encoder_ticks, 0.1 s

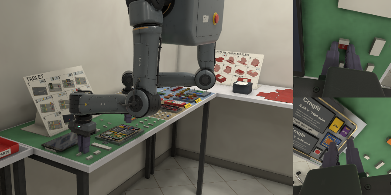R joints -10 4 -23 102 -12 -91 -12, 334 -96 52, 0 0 -100, 74 -67 0, 17. L joints -11 8 1 97 -60 -81 -29, 324 235 12, 0 1 -100, -100 -2 0, 15. Torso joints 638. Base. Camera -557 1192 583, 50 -83 -26, -85 -53 3
1935,2091,1782,3209,1916,1008,1906,17,1918,2138,2065,3150,1367,1125,1718,15,638,0,0,2048

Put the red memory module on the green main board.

1931,2075,1858,3208,1850,1007,1791,17,1917,2124,2080,3158,1353,1111,1715,13,638,0,0,2048
